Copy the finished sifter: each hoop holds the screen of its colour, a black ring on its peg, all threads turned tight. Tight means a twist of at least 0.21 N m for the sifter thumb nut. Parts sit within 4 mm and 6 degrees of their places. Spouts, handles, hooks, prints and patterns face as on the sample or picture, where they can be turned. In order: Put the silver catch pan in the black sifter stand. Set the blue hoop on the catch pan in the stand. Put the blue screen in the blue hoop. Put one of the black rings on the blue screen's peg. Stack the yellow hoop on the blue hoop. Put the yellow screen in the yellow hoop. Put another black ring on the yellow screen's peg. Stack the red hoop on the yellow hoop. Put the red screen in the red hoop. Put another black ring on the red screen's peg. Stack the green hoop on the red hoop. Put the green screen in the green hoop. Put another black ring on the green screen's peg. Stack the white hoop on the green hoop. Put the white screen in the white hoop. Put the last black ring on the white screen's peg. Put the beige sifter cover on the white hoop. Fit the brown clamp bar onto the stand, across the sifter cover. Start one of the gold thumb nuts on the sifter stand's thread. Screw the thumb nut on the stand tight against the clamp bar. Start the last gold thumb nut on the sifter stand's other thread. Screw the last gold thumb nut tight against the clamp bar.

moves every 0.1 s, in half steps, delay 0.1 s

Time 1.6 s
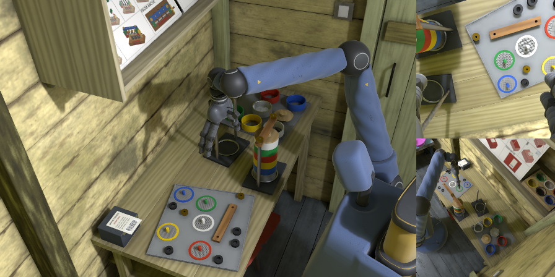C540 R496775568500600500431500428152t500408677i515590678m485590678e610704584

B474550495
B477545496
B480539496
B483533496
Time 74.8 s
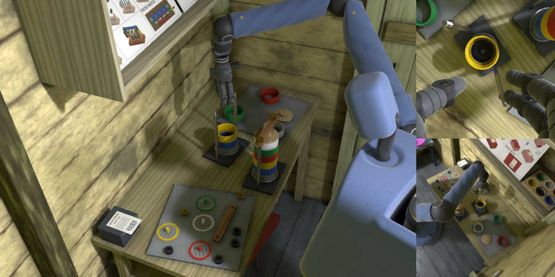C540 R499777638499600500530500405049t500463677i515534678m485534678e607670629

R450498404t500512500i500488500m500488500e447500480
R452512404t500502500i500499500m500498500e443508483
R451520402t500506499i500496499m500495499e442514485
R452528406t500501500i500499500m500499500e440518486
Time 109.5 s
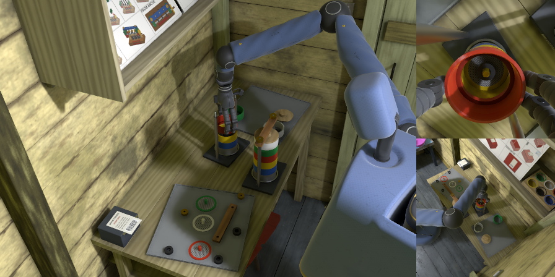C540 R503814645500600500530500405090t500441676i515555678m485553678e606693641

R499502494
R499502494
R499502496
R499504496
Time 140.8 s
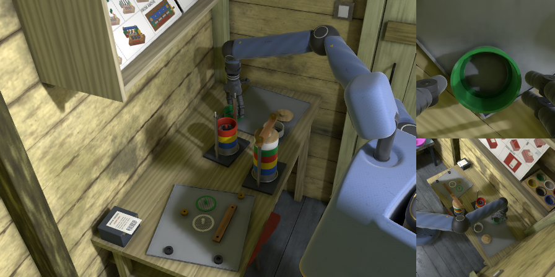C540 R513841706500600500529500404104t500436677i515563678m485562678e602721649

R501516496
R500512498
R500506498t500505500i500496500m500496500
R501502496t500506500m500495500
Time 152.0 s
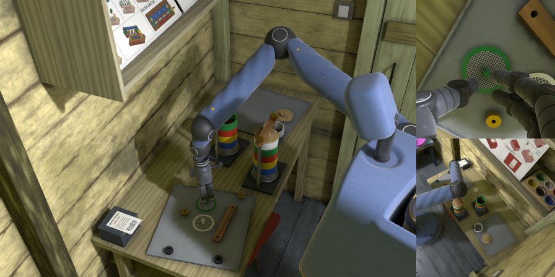C540 R477841562500600500529500404016t500480676i515519678m485519678e554705618

R500514500
R500516500
R500518498
R499518496
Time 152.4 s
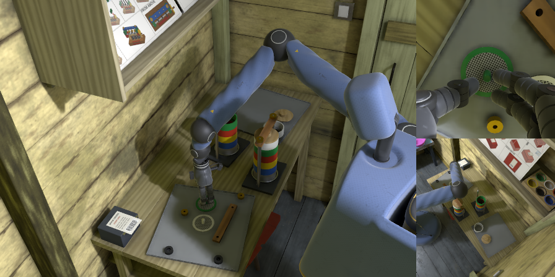C540 R477844562500600500529500404016t500480676i515519678m485519678e554707618

R499514496
R502510498t500504500i500496500m500496500
R502506498t500505500i500495500m500495500
Ri500495500m500495500
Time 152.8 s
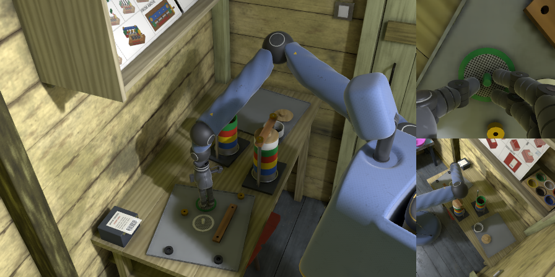C540 R477848562500600500529500404013t500482676i515517678m485517678e553710619

Rt500505500i500495500m500495500
Rt500505500i500495500m500495500
Rt500499500i500499500m500495500
Rt500499500m500495500
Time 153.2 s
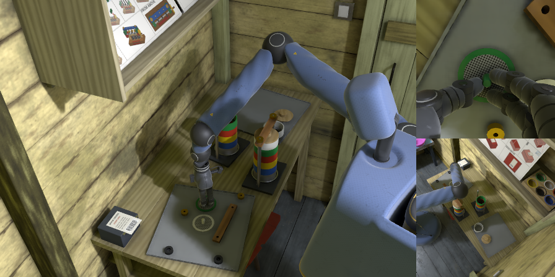C540 R477848562500600500529500404004t500486677i515514679m485511678e553710619

R500500498t500504498i500496498m500499499
Rt500508498i500494498m500498499
Rt500508497m500499498
Rt500506498i500494498m500499499
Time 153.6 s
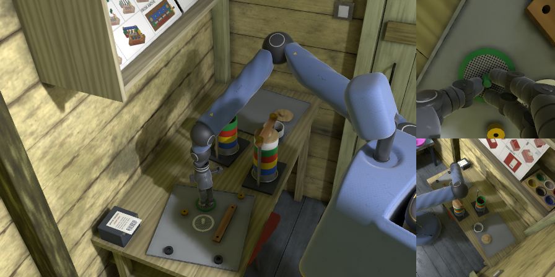C540 R477848562500600500529500404001t500487677i515514679m485508677e553710619

hold
hold
R500482498
R500462498e510476500
R503438504e521458502
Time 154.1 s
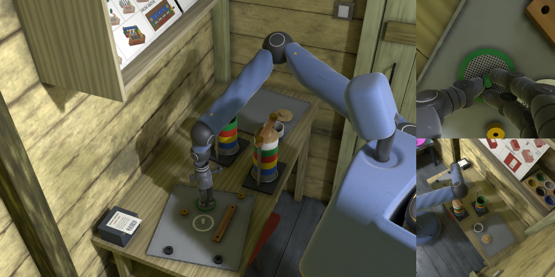C540 R477847562500600500529500404001t500487676i515514679m485507676e553709619

R508420511500500500500e532450506
R513410526e546446513
R518410539e554444515
R523410551
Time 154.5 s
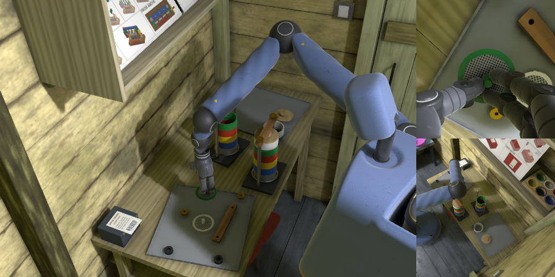C540 R478830566499600500529500404001t500487676i515514679m485507676e560698620

R525414554
R526416556
R526414558e562456514
R526416556e561454508
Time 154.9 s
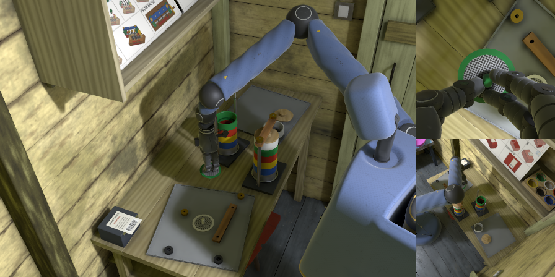C540 R484811578499600500529500404001t500487676i515514679m485507676e575686624

R526416558e560456506
R526418558e558460504
R527418560e556462503
R525422564e553466501
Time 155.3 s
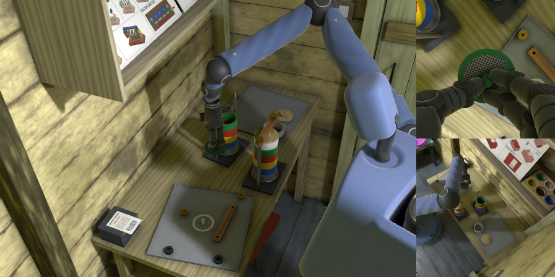C540 R490793591499600500529500404001t500487676i515514679m485507676e590676626

R525428571e549472500
R522436577e543478501
R519444584e537482501
R518458590e529488502
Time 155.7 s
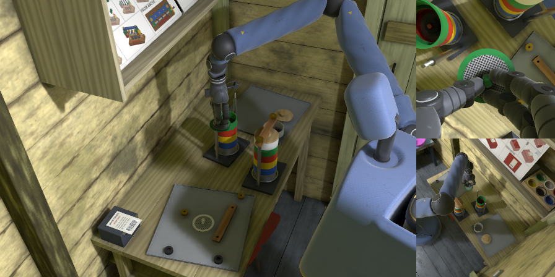C540 R496777607499600499529499404001t500487676i515514679m485507676e602669626

R515468595
R512486600
R509506596
R507534584
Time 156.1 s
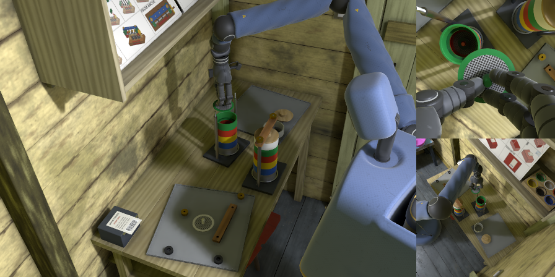C540 R499771629499600499529499404001t500487676i515514679m485507676e608668627

R505560564e492534520
R503578536
R500584512i500492497
R500574498
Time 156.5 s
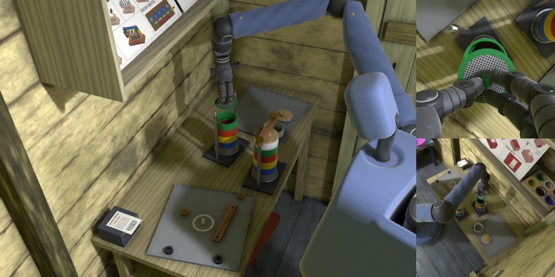C540 R501783644500600499529499404001t500487676i515514679m485507676e608674631

R501558496
R501538496
R501524496
R499508496
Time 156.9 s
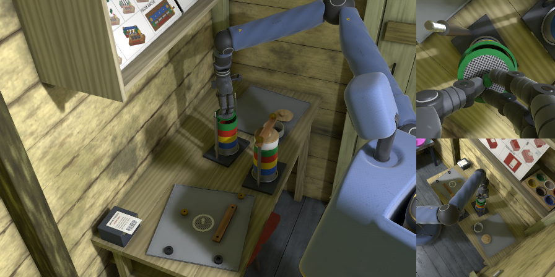C540 R501797645500600499529499404001t500487676i515514679m485507676e607682636

R499500496
hold
hold
R501502496
R502508498
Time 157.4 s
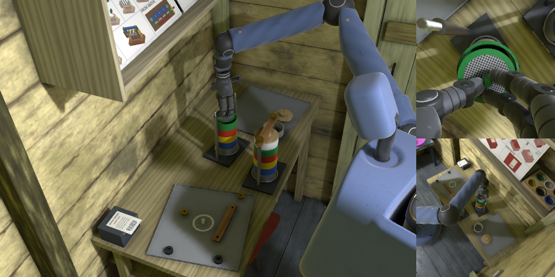C540 R501798645500600500529500404001t500487676i515514679m485507676e607683636

R502514498502500500500e494506501
R502518498
R501518496
R501520496
